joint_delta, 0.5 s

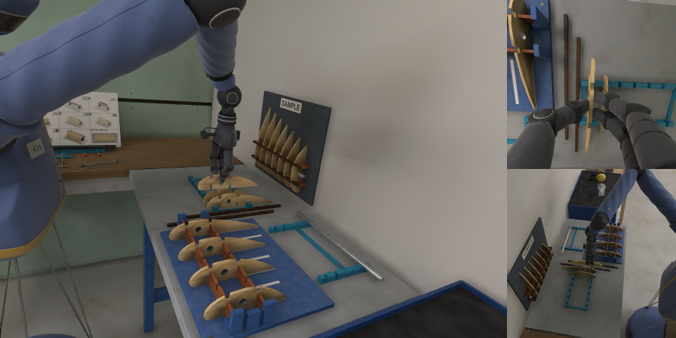R joints 125 20 -113 112 -65 27 83, 667 17 134, -1 5 -100, -16 99 5, 0, tips 0 -13 176, 15 10 177, -15 10 178. Torso joints 575. Base. Camera 439 -945 497, 32 89 -32, 95 -30 11

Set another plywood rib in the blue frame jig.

R533619464582482491446500t500521490i500485493m500483492 B500500500
